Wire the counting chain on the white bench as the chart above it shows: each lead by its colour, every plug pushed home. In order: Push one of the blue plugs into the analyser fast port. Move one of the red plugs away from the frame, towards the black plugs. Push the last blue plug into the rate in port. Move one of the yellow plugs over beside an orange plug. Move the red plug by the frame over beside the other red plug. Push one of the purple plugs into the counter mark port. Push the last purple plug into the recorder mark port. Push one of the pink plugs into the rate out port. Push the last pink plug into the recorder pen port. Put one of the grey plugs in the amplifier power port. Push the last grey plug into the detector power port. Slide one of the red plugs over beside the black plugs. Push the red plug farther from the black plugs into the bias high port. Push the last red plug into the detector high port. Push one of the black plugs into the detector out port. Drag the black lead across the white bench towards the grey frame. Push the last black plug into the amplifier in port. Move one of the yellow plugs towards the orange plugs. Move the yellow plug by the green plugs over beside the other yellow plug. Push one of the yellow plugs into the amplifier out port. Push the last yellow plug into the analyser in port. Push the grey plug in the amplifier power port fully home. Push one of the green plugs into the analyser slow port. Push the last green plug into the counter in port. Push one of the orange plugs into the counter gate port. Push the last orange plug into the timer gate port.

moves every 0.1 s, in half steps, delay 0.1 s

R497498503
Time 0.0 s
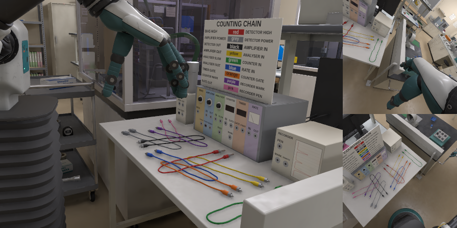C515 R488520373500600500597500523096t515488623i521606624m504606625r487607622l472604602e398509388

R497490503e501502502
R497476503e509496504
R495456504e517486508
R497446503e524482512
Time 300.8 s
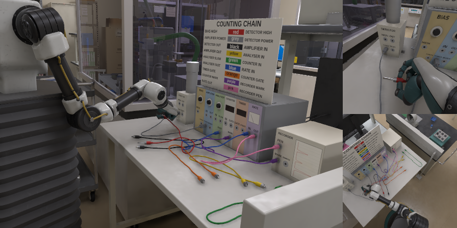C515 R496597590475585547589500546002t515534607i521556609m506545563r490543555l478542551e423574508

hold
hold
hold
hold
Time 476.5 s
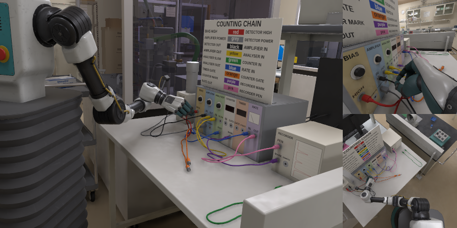C515 R527587571573566517546470417000t516540621i518553622m506544571r490540563l479539557e445569513

R514538504t499488503m500500502r500500502
R514532506t499492502m500500501r500500501l500500501
R517526508t500498500i500501500
R519524509
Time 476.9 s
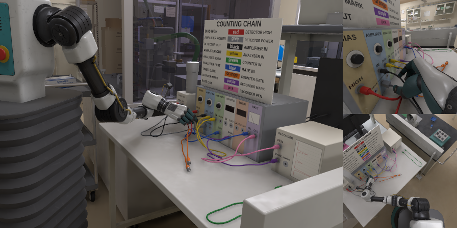C515 R530595572573566517546470417013t515526625i515566625m506544574r490540566l479539559e447568515

R519524509
R517522508t500501500
R512516505
hold
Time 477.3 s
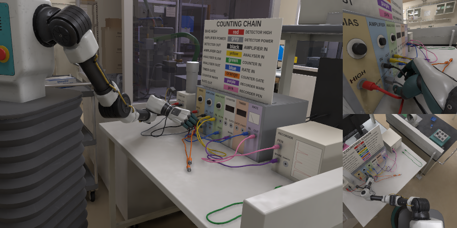C515 R535601574573566517546470417012t515527624i515566625m506544574r490540566l479539560e449565519

hold
hold
Rt500505500i500496500
hold
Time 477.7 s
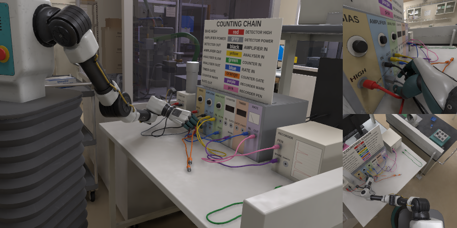C515 R535601574573566517547470417012t515528624i515566625m506544574r490540566l479539560e450564520

Ri500496500
Rt499504500i500495500
Rt499504500
Rt500504500i501495500
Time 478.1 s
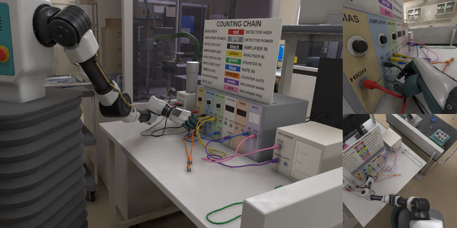C515 R535601574573567517547470417003t515533624i516560625m506543574r490540566l479539560e450564520

Rt500504500i500495500
Rt500501500i500495500
Rt500499500i500495500
Rt500502499i500498499
